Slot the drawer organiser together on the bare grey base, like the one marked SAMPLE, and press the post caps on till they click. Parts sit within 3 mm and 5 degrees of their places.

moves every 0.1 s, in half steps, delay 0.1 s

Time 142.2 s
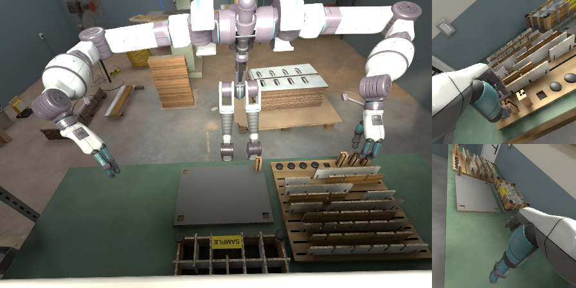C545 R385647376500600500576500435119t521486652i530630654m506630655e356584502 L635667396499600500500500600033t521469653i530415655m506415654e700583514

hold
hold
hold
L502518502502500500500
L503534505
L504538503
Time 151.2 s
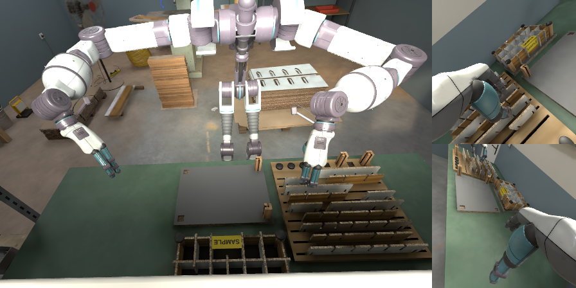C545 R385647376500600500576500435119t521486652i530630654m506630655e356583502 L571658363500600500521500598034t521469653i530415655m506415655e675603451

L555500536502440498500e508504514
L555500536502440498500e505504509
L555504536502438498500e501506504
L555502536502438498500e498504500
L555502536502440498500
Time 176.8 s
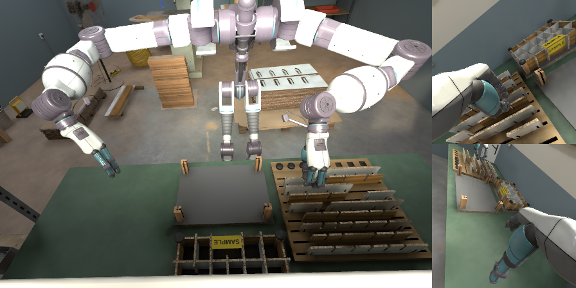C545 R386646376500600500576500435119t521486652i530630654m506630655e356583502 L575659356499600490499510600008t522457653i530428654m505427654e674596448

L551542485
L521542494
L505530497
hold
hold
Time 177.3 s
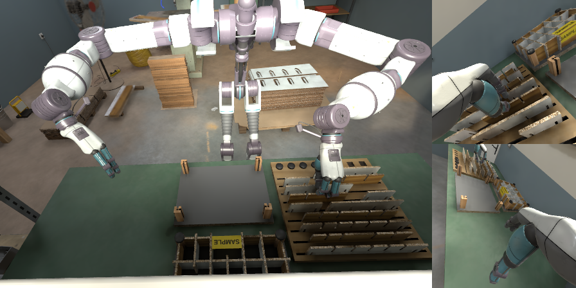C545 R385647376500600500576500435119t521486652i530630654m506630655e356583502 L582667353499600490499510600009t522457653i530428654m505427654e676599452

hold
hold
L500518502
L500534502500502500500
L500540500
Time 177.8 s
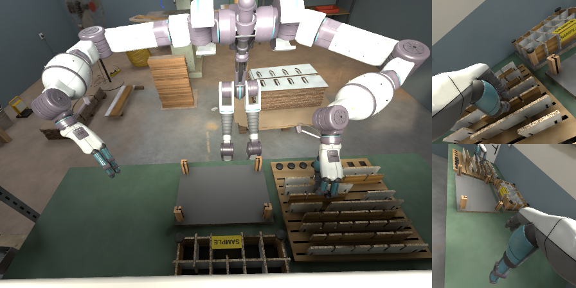C545 R385647376500600500576500435119t521486652i530630654m506630655e356583502 L582670354500600490499510600009t522457653i530428654m505427654e676600452

L502532498t500499500m500501500
L502520500t500496500i500503500m500505500
Le500496498
Lt500496500i500504500m500505500
Lt500501500i500504500m501500500
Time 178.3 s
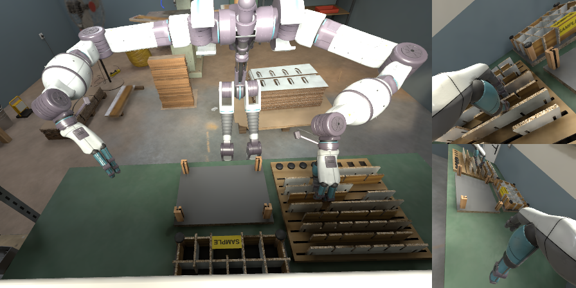C545 R385647376500600500576500435119t521486652i530630654m506630655e356583502 L582675354499599490500510599003t522455653i530430654m505431655e676602452

Lt500499499i500499500m500501499
Lt500494498i500501499m500502499
Lt501489497i500504498m500504498
L500496500t501487496i500506497m501505498
L500480500t501489497i500506498
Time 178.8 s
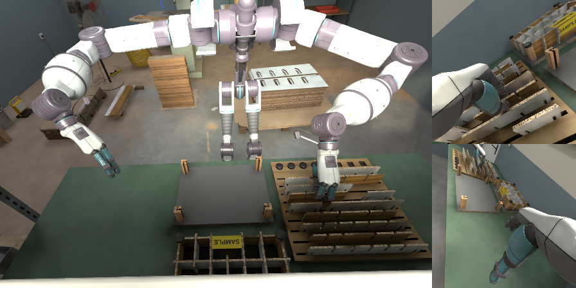C545 R385647376500600500576500435119t521486652i530630654m506630655e356583502 L582675354499599490500510599001t522453653i530431654m506431654e676602452

L500458500
L500428500m500505498
L498404502e506458499
L481390503e500452490
L461396503502504500500e490458478
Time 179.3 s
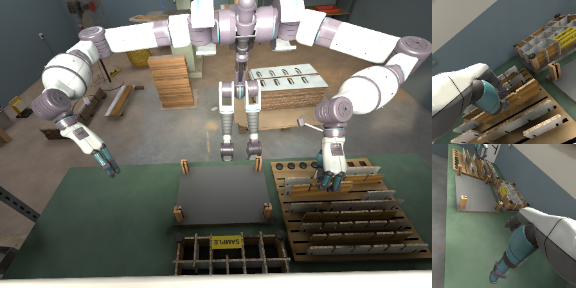C545 R385646376500600500576500435119t521486652i530630654m506630655e356583502 L582658354499599489500511599001t522453653i530430654m506431654e677596452

L424432505504518499500e473474459
L395470506506530499500e459488444
L381492505509540497500e448494436
L381496505509544497500e446494438
L381498507507546497500e442494439
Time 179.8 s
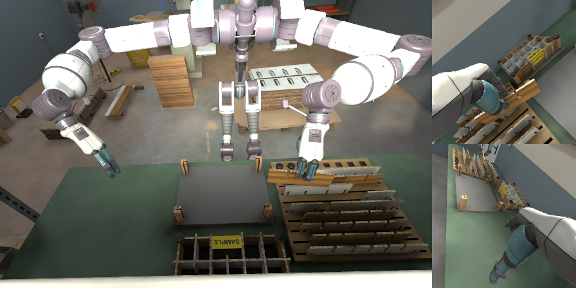C545 R385647376500600500576500435119t521486652i530630654m506630655e356583502 L554645356499600496528504596001t522453653i530430654m506432654e665590437

L383500510507548497500e439496440
L381498509507548497500e432496439
L381500507507546497500e424496438
L381502507507546495500e417494439
L381502507505546495500e411496439
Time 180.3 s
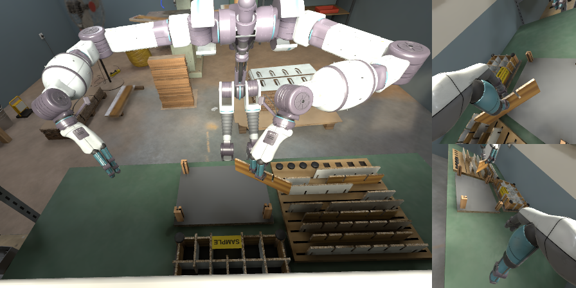C545 R385647376500600500576500435119t521486652i530630654m506630655e356583502 L526645359503600501563497577001t522453653i530430654m506432654e650588424

L381500509505546495500e405496442
L380500511505546495500e398500447
L381496509503546494500e393500452
L381500509503546494500e386502455
L380504511503546494500e381504461
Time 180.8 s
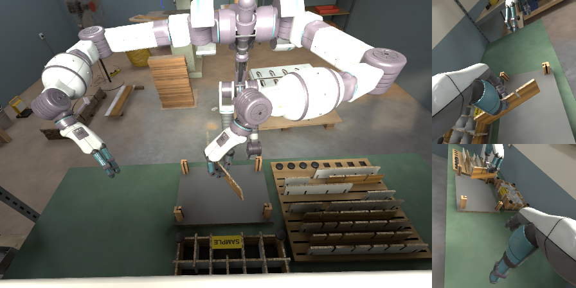C545 R385647376500600500576500435119t521486652i530630654m506630655e356583502 L490646363511599503592489539001t522453653i530430654m506432654e616587407

L380500511501546492500
L381498509499544494500
L382502512499538494500
L397508510499526496500e388502490
L415512509498512498500e413500497
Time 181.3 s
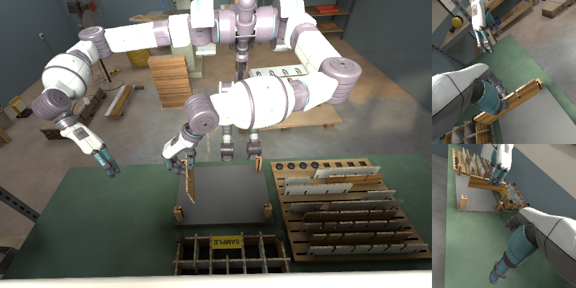C545 R385647376500600500576500435119t521486652i530630654m506630655e356583502 L462646365517598499598483505001t522453653i530430654m506432654e587589402

L446518505498504500500e445508500
L471520503e473510503
L490514500
hold
L500500500500500502500
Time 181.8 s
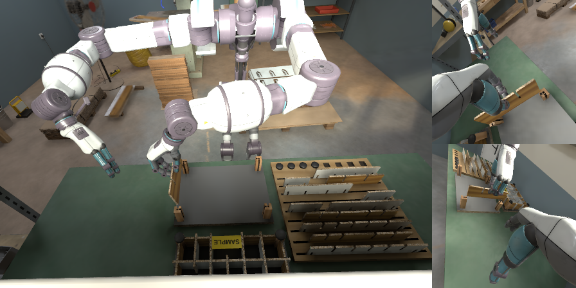C545 R386647376500600500576500435119t521486652i530630654m506630655e356583502 L451650366518598497598482501001t522453653i530430654m506432654e573590402

L500500500
hold
L502508500500506500500
L504516501502510500500
L504518501502508500500
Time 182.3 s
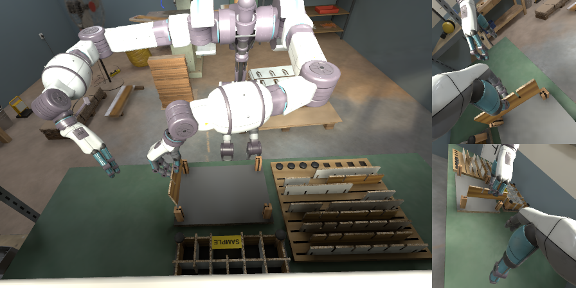C545 R385647376500600500576500435119t521486652i530630654m506630655e356583502 L451651367517598497598483498001t522453653i530430654m506432654e573591402

L502514500
L500508500
L498506500
L496504501
L496504501
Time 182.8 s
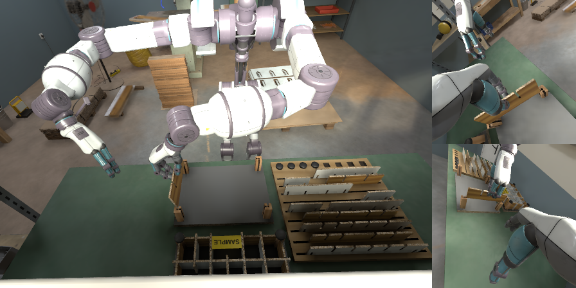C545 R385647376500600500576500435119t521486652i530630654m506630655e356583502 L451654367517599497598483496001t522453653i530430654m506432654e573594402

L496502501
L494500499
L498500500
L504502501
hold
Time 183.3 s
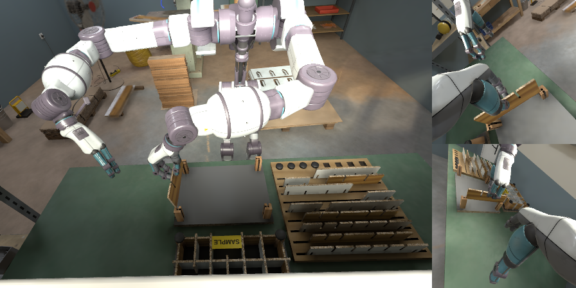C545 R385647376500600500576500435119t521486652i530630654m506630655e356583502 L451655367517599497598483496001t522453653i530430654m506432654e572595402

hold
hold
hold
L500500502500498498500
L502500502
L502500502
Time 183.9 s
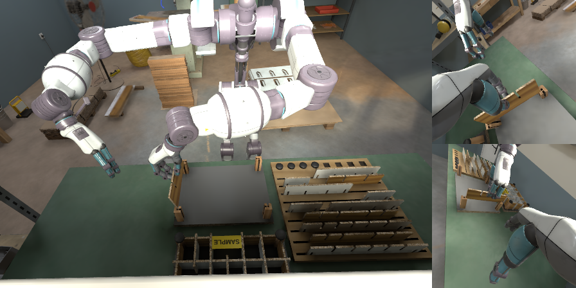C545 R385647376500600500576500435119t521486652i530630654m506630655e356583502 L451655367518598498598482497001t522453653i530430654m506432654e572595402

L502500502
L500500500502500500500
L500502498504500501500
L498502500
L498500500502502500500
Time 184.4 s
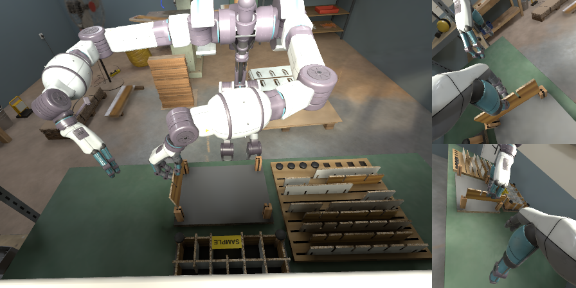C545 R385647376500600500576500435119t521486652i530630654m506630655e356583502 L451656367518598499598482496001t522453653i530430654m506432654e572595402

L498500500
L498502500500502498500
hold
L500500500502500500500
L502500498502498500500
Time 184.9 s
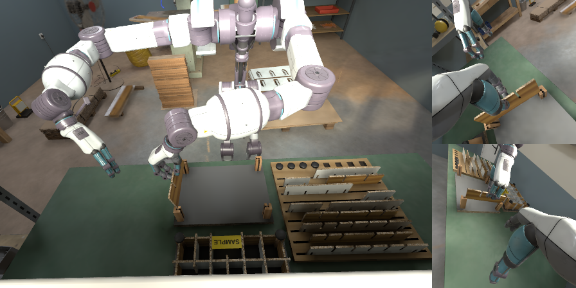C545 R385647376500600500576500435119t521486652i530630654m506630655e356583502 L451656367518598500598482495001t522453653i530430654m506432654e571595402

hold
hold
hold
L510500500500500512500e535510500
L518500499500500524500
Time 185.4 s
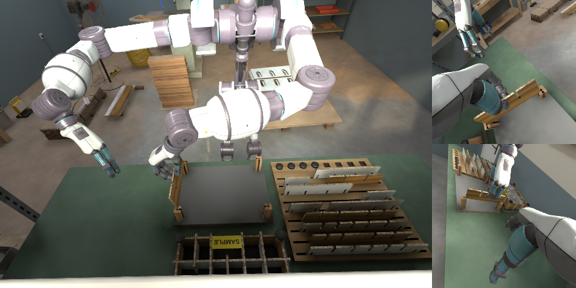C545 R385647376500600500576500435119t521486652i530630654m506630655e356583502 L451656367515599500599485495001t522453653i530430654m506432654e573596402

L525502498499500526500
L522504500500500524500
L514510500499500518500
L506520501500500512500
L500532500
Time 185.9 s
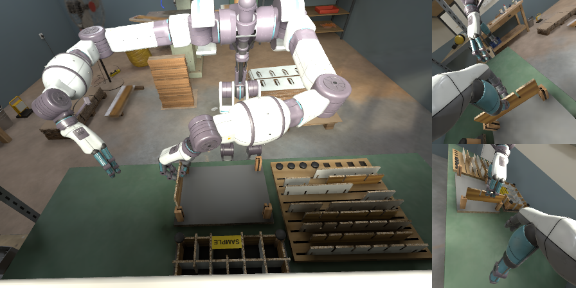C545 R386646376500600500576500435119t521486652i530630654m506630655e356583502 L455658367497600500600503495001t522453653i530430654m506432654e586604404

L500544500
L500550500e497520504
L500546498
L500536500
L500526500
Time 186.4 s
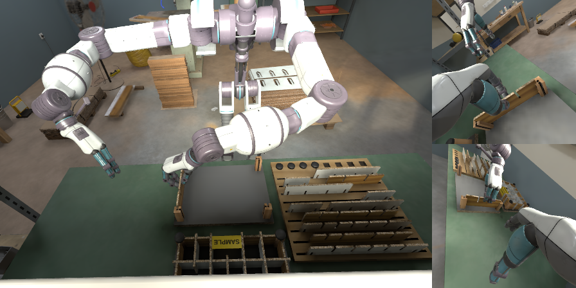C545 R385647376500600500576500435119t521486652i530630654m506630655e356583502 L455669367495600500600505495001t522453653i530430654m506432654e587611405

L500516500t500491497i499507497
L500512500
hold
hold
hold
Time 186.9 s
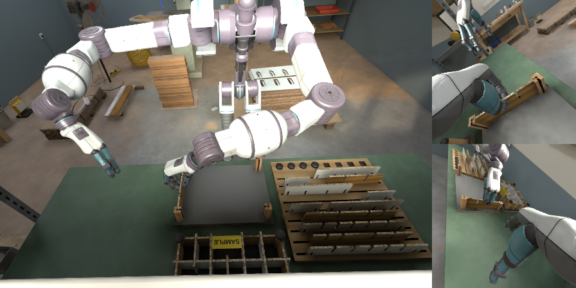C545 R385647376500600500576500435119t521486652i530630654m506630655e356583502 L455673367495600500600505495001t522453653i529431654m506432654e586614406

Lt500493498i500505499m500504498
Lt500498499i500502499m500501499
Lt500501500i500499500m500499500
hold
Lt500501500i500499500m500499500
Li500499500m500499500
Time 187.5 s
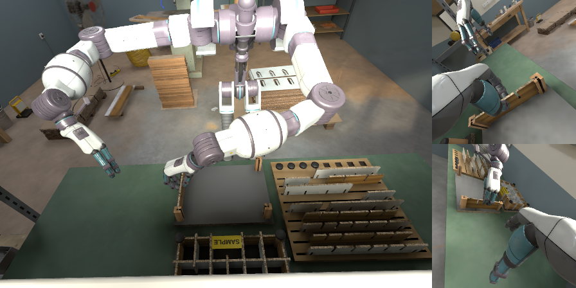C545 R385647376500600500576500435119t521486652i530630654m506630655e356583502 L455673367495600500600505495004t521455653i529429654m506430654e586614406

Lt500503500i500497500m500497500
Lt500503500i500497500m500497500
Lt500503500i500497500m500496500
Lm500497500
L500496500t500501500
L500482500t500501500
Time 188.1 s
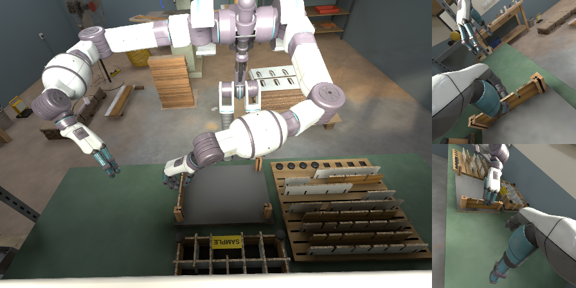C545 R385647376500600500576500435119t521486652i530630654m506630655e356583502 L455672367495600500600505495012t521458653i529425654m506425654e586614406

L504462501i501500501
L518440501500498500500e523464494
L540430503500494500500e546456494
L577448503500486500500e582466505
L609480505502478500500e615484516
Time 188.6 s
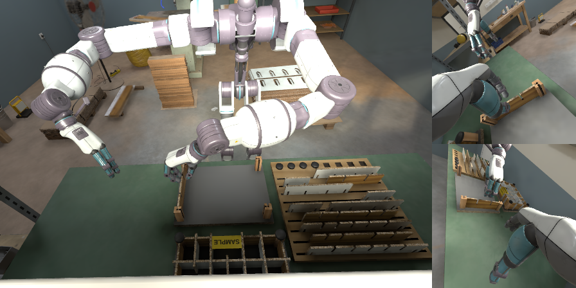C545 R385647376500600500576500435119t521486652i530630654m506630655e356583502 L464659367495600499600505501013t521459653i530425655m506425654e597606405

L625494504502470500500e629488527
L627500504502466500500e628488535
L623496504500464500500
L621498507500464498500
L621500507502464498500
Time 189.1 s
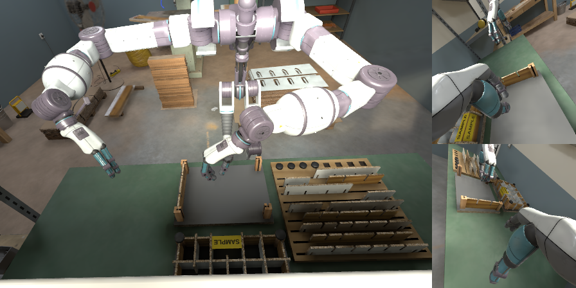C545 R385647376500600500576500435119t521486652i530630654m506630655e356583502 L497658368495600498595505532013t521459653i530425655m506425654e631603415

L623500506502462500500e603490559
L625502504500462500500e600488565
L623500504500464498500e592490567
L623500506502464498500e587496572
L623500506500464498500e582492576
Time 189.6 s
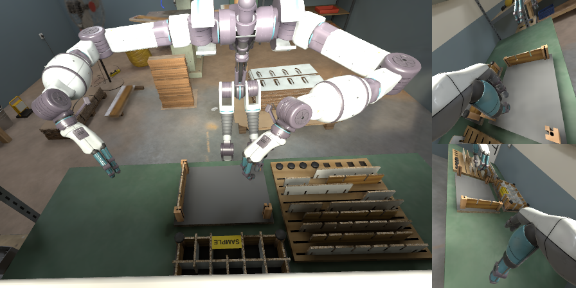C545 R386646376500600500576500435119t521486652i530630654m506630655e356583502 L528658369496600497580505560013t521459653i530425655m506425654e654601428

L623502506500464498500e578490577
L621500505500464500500e571490578
L623502506502464500500e565490581
L623500506502464498500e559486580
L623498506500464498500e553484579
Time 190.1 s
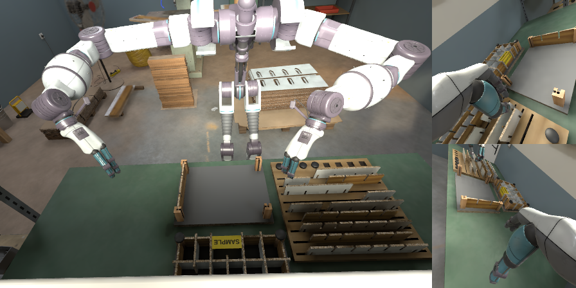C545 R385646376500600500576500435119t521486652i530630654m506630655e356583502 L561658370496600496555505584013t521459653i530425655m506425654e675599450

L623502506500462498500e551486580
L623500506500462500500e543484579
L623500506500464500500e539482578
L623500506500464498500e534482573
L621500505500464498500e529482568
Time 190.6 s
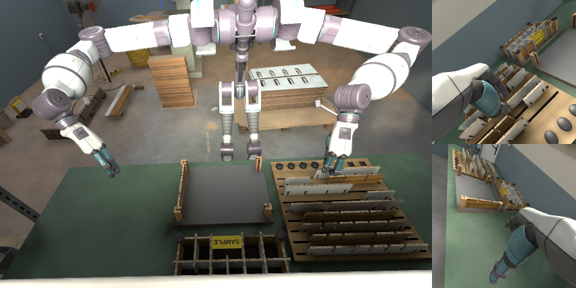C545 R385647376500600500576500435119t521486652i530630654m506630655e356583502 L598658371498600496519505598013t521459653i530425655m506425654e690594476

L617504505500470498500
L611512506500476498500
L585530503500484500500
L554548504500492500500
L524550500
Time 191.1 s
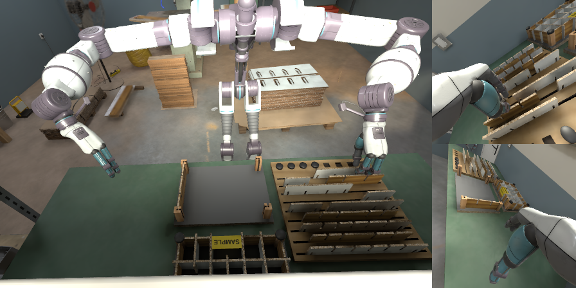C545 R385646377500600500576500435119t521486652i530630654m506630655e356583502 L624664372499600495500505600013t521459653i530425655m506425654e695591490

L506538499
L498520500
hold
hold
hold
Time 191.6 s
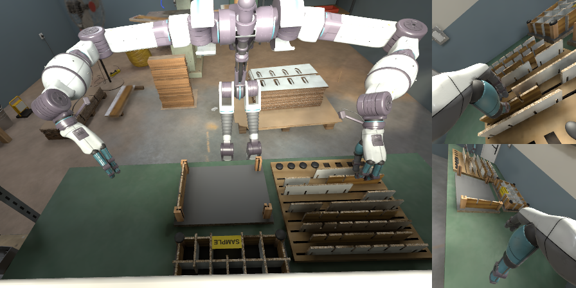C545 R385647376500600500576500435119t521486652i530630654m506630655e356583502 L624669372499600495500505600013t521459653i530425655m506425654e695593490

L500516498
L500532498
L500538498
L500534500t500499500i500503500m500502500
L500520500t500496500i500506500m500505500
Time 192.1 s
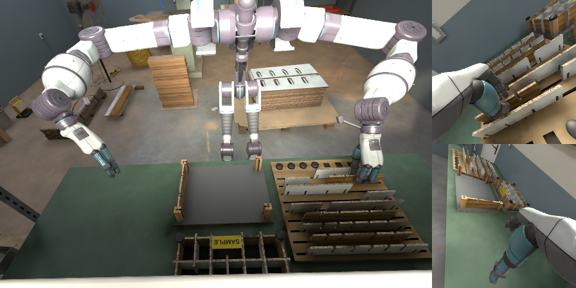C545 R385647376500600500576500435119t521486652i530630654m506630655e356583502 L625675371499600495500505600013t521459653i530425655m506425654e695594489

Li500506500m500505500
Lt500496500i500506499m500505500
Lt500496500i500506499m500505500
Lt500501500i500501500m500505500
Lt500497499i499503499m500500499
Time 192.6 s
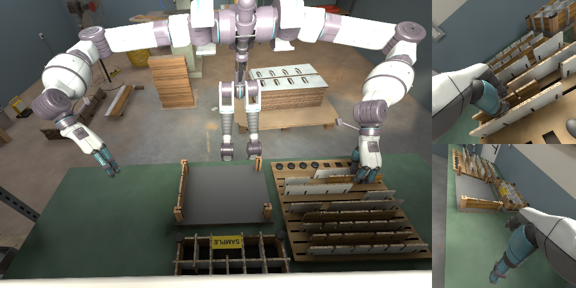C545 R385647376500600500576500435119t521486652i530630654m506630655e356583502 L624677371499600495500505600003t521456654i530432655m506432655e694595488

Lt501491497i499505498m500500498
L500498500t501487496i499507497m500501498
L500482500
L500460500i500508497m501503499e503484505
L500432502e505476509
